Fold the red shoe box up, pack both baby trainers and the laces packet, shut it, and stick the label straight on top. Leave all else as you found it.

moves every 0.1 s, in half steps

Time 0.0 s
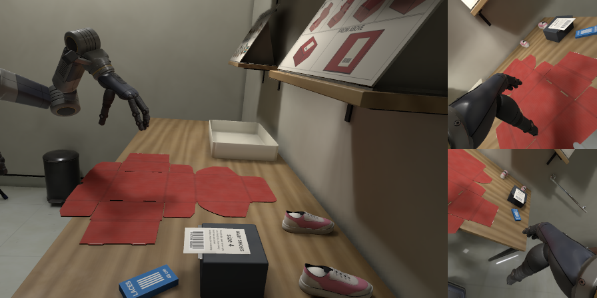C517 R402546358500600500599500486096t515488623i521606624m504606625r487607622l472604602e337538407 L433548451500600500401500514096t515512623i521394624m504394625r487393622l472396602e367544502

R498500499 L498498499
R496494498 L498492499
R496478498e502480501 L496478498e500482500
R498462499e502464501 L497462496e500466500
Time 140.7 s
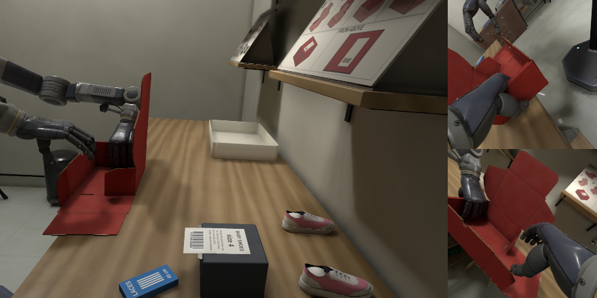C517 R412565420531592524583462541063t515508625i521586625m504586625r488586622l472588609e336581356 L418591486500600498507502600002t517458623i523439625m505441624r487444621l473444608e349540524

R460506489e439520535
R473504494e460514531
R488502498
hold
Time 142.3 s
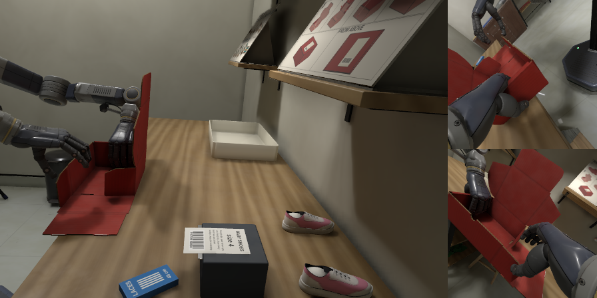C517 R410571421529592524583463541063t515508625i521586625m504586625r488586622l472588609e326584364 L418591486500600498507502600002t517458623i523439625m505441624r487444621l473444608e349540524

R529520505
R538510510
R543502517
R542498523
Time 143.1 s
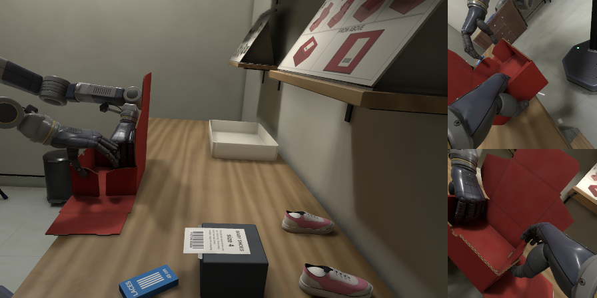C517 R425572432529593524583463541065t514506624i521586625m504586625r488586622l472588609e347578357 L418591486500600498507502600002t518458623i523439625m505441624r488445621l473444608e349540524

R500500550t501505500
R490500547
R481500542
R478500536t502503500
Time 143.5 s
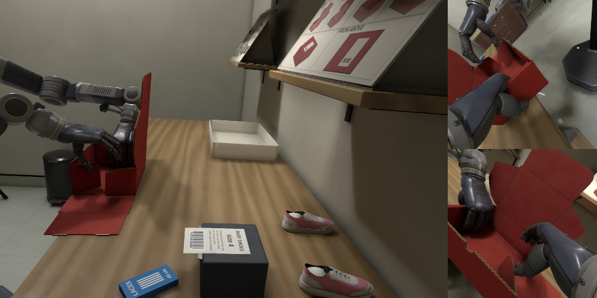C517 R423572442529592524583463541061t514510624i521586625m504586625r488586622l472588609e352577361 L418591486500600498507502600002t518458623i523439625m505441624r488444621l473444608e349540524

R480502528
R485502519t503500500
hold
Rt503498500
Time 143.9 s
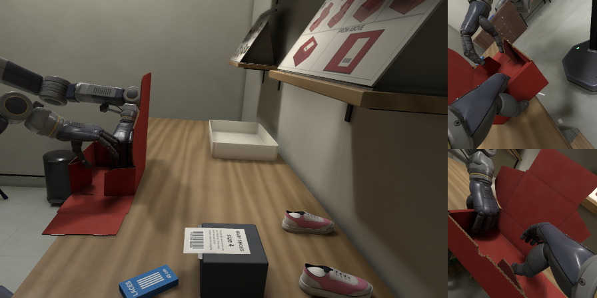C517 R420572445529592524583463541060t515511624i521586625m504586625r488586622l472588609e353578363 L418591486500600498508502600002t518458623i523439625m505441624r487444621l473444608e349540524

Rt502497500
hold
Rt501497500
hold
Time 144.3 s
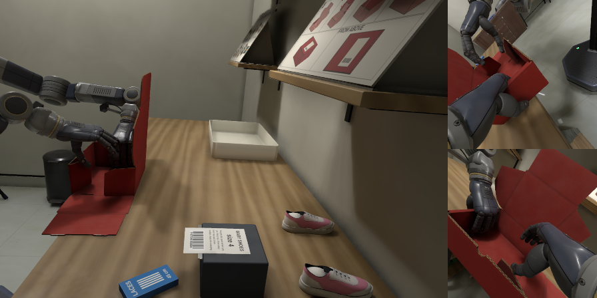C517 R420572445529592524583463541061t516510624i521586625m504586625r488586622l472588609e353578363 L418591486500600498508502600002t518458623i523439625m505441624r487444621l473444608e349540524

R502494496t500489500i500507500m500507500r500508500l501504499e508494493
R508484490t500487500i500508500l501505499e517490489
R514474475t500487500i500506500m500506500l500504499e518488485
R520466456t500492499l500503499e514486475
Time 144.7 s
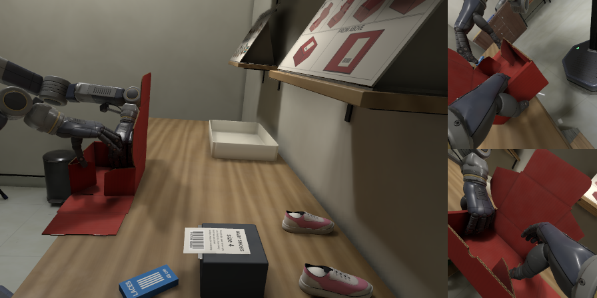C517 R422568441529592524583463541082t516496624i521593625m504593625r488593622l473593608e356576361 L418591486500600498508502600002t518458623i523439625m505441624r487444621l473444608e349541524

R521466436
R518474421t500501500
R515484410500498500500t499505501
R514490409502498501500
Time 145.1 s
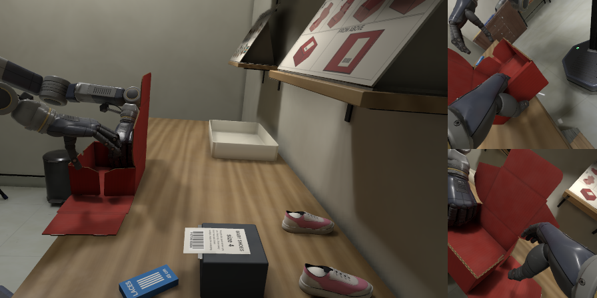C517 R426564426529592525583463541082t516496624i521593625m504593625r488593622l473595607e352575354 L418591486500600498508502600002t518458623i523439625m505441624r487444621l473444608e349540524

R511498414506498506500t499504500e465498465
R509506422512494511500t500502500
R508512431516490516500
R507516438522490519500
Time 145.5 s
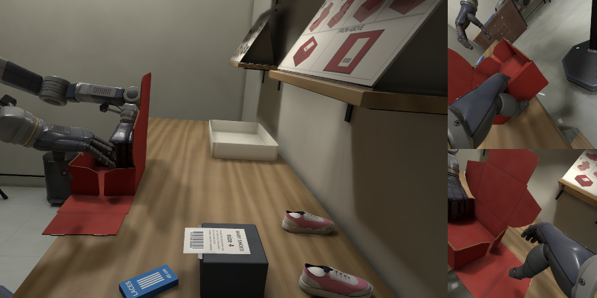C517 R428565407519591536584466542078t515500625i521593625m504593625r488593622l473595607e344575347 L418591486500600498508502600002t518458623i523439625m505441624r487444621l473444608e349541524

R505518441522488521500 L495516502
R504520443524488522500 L495512502
R504520443524488522500 L495508502
R504520443525486521500 L495500502500500500500
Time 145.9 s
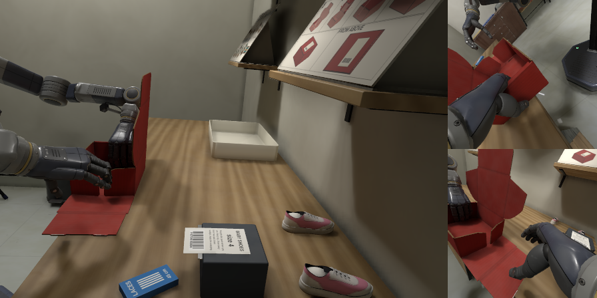C517 R429569394500585553585472544078t515500625i521593625m504593625r488593622l473595607e342574344 L418591486500600498508502600002t518458623i523439625m505441624r487444621l473444608e349541524

R504520443525488521500 L495496504494498499500
R503520445522488521500 L495494504488496498500
R502520446522488521500 L495492504484496496500t503466481i497521492m500508497r501503499
R504524452524488522500e525476480 L496494507481496497500t502472485i497518493m500507497
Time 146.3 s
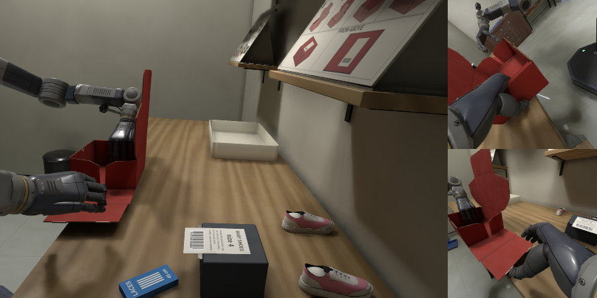C517 R430574382482572567585478547078t515500625i521593625m504593625r488593622l473595607e345571340 L418590487502599489505511599003t518458623i524439626m505441625r488444621l473444608e347543526

R507528463522490521500 L496498507479494497500
R510530478518492521500 L497500505479494497500t502471485r500503499
R509528491514494519500 L497500505483496498500
R506522501508498514500 L497500505488498498500
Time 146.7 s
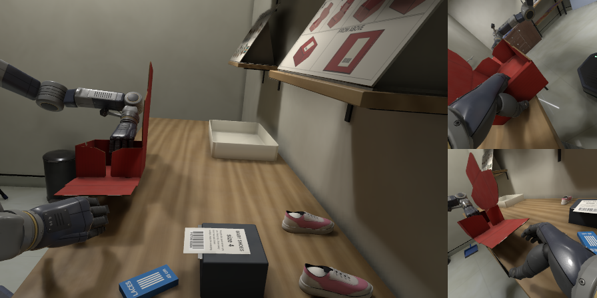C517 R431579378468558575585484549078t515500625i521593625m504593625r488593622l473595607e351567338 L418590487504597476502524597003t517458624i522439626m505441624r488444621l473444608e344546526

R504514509504500509500 L498498504492498498500
R499508518
R497504530
R495506545500502500500
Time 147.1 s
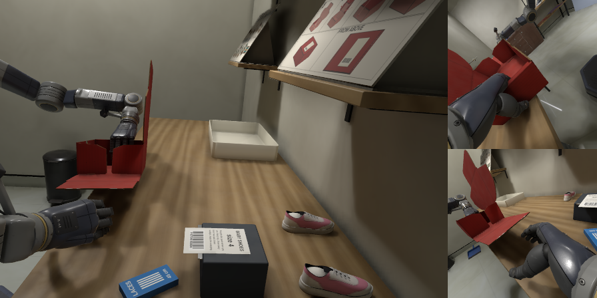C517 R432581383466557575586486549078t515500625i521593625m504593625r488593622l473595607e352567340 L418590487504596473501527596003t517458624i522439626m505441624r488444621l473444608e344547526

R495506554500504500500
R494506556
R495506550498504499500e491512513
R496504537
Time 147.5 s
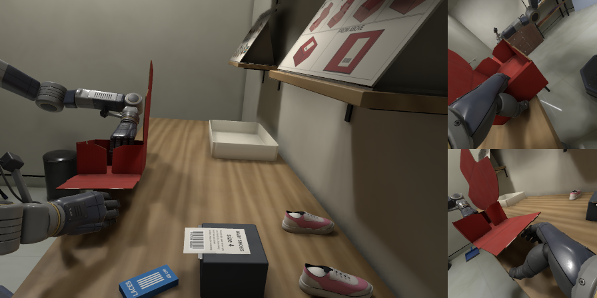C517 R431583394468557576587486547078t515500625i521593625m504593625r488593622l473595607e350571344 L418590487504596473501527596003t517458624i522439626m505441624r488444621l473444608e344547526

R497502519
R498500508
hold
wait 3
L496498500
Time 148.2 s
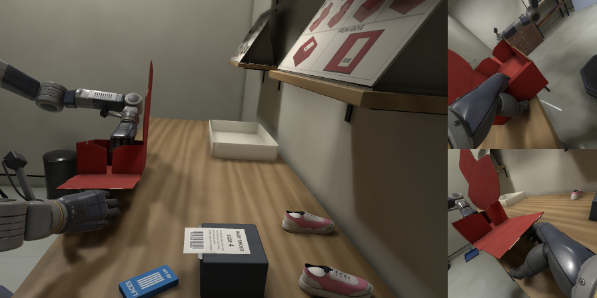C517 R431583396468557576587486547078t515500625i521593625m504593625r488593622l473595607e349572345 L418590487504596473501527596003t517458624i522439626m505441624r488444621l473444608e344547526

L496496500
L496496500
R497498501
hold
Lt503467482i498520492m500508497r500503499
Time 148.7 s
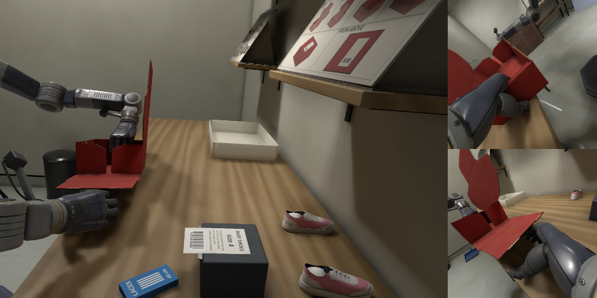C517 R431583396468557576587486547078t515500625i521593625m504593625r488593622l473595607e349572345 L417590487504596474501526596003t517458624i522439626m505441624r488444621l473444608e343547526

R496498503501500498500 L497500501501500498500t504462477i498524490m500510496r500504498
R497494505504502493500 L498500499503500499500t505460475i498525489m500511495
R496490511503506486500 L496500498504500500500t505461475
R494486519505508478500 L497502496509500500500i501526488r501502499
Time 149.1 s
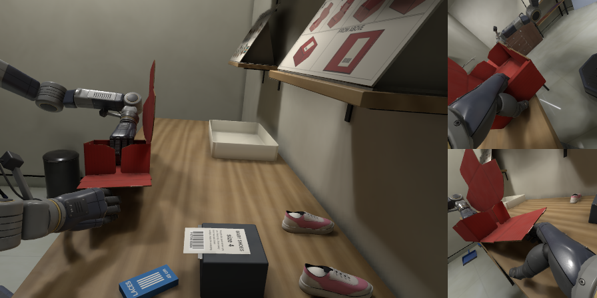C517 R431582397473557577587481545078t515500625i521593625m504593625r488593622l473595607e347574346 L417590487504597476501524597002t517457623i518438625m504442624r487446620l473444608e343547526

R494482524508508473500 L499504497512500502500r500501500
R493482528507510470500 L500504496515500502500
R493480533507510467500 L499506493515500502500
R493478537507510467500 L498508495515500502500
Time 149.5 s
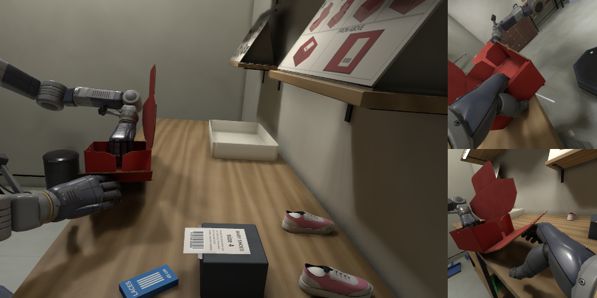C517 R431579404492557582583459537078t515500625i521593625m504593625r488593622l473595607e340579354 L418591487503599485501515599002t517458624i518439625m504443624r487446620l473444608e345545526

R493478542506510469500 L498510495515500502500e512486500
R494480545505510471500 L499514493515502502500
R495480547503508474500 L498516495514500503500t504459474m500508496r501502499
R493478551500506479500 L498518495512500502500i502523490m500507496
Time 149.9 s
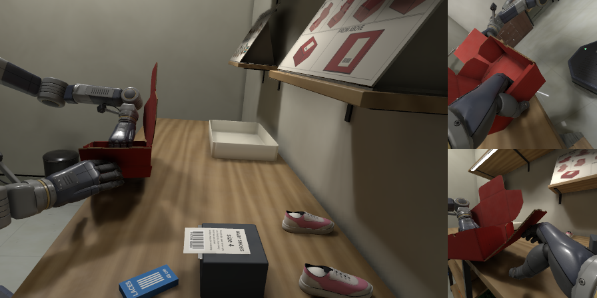C517 R430574413511554584575440529078t515500625i520592625m504593625r488593622l473595607e333583363 L418591486501600494501506600002t517460624i518441624m504444624r488448620l473444608e346542526

R492478552497506485500
R490480552494504490500
R490484552493502492500i501503500e496502503 L496518498
R491486550492500493500e503500495
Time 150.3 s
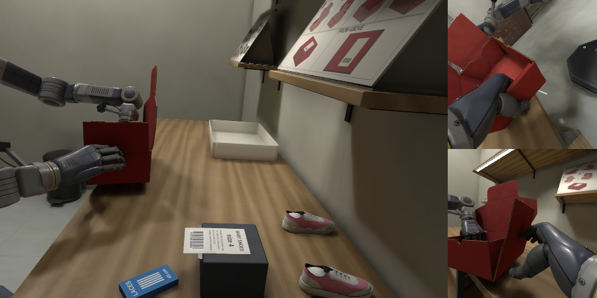C517 R429570423518555581570435529077t515500625i520592626m504593625r488593622l473595607e330585367 L418591486501600496501504600002t518459624i520441624m504444623r488448619l473444608e347542526

R490490543489494496500e516496488
R491496536486486497500i501503499
R493500528482480495500
R494502519480476496500
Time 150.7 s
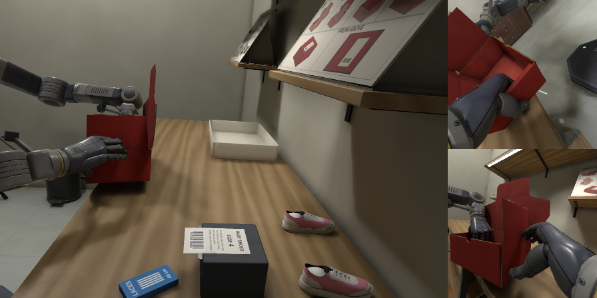C517 R427568431515563576565436541079t515500625i520595625m504593625r488593622l473595607e336583363 L418591486501600497501503600002t519460624i520441624m504445623r488449619l473444608e347542526

R491510520479472497500i502500500
R491514525476470498500
R489516528474468497500i504494502
R486520529474468497500i506490503
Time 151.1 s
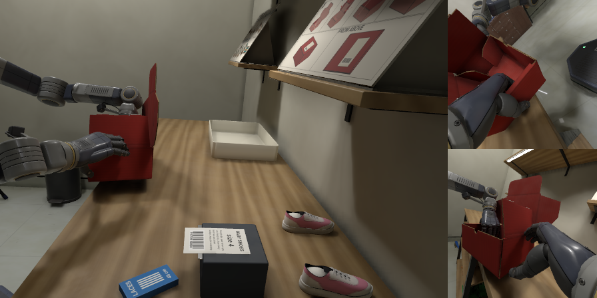C517 R428568431506572569555440557083t515500625i516602623m504594625r488593622l473595607e347578355 L418591486501600497501503600002t519460624i520441624m504445623r488449619l473444608e347542526

R483524532475470500500i508487504
R481524531478474502500i510484504
R478522531483480502500i510483504
R478522531i506483503m502505501
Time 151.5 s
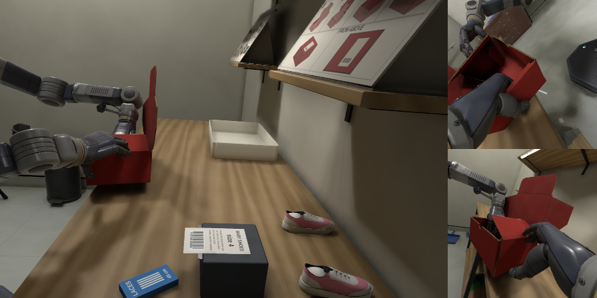C517 R428569431501578562547444569078t515500625i520600624m501586624r487593622l473595607e353574353 L418591486501600497501503600002t519460624i520441624m504445623r488449619l473444608e347542526

R479520530491486504500i503485502m502511502
Ri502486502m502514503
Rm505517503
Ri500487501m505519503
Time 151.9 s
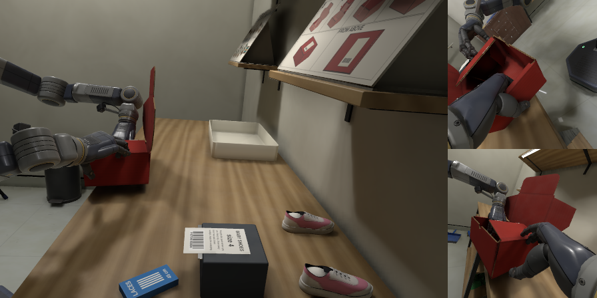C517 R428569432501579561546445570073t515500625i524594626m501582623r487593622l473595607e353574353 L418591486501600498501502600002t519460624i520441624m504445623r488449619l473444608e347542526

Rm506522503
Ri499487501m505524502
Rm505527502
Ri499486501m506529502
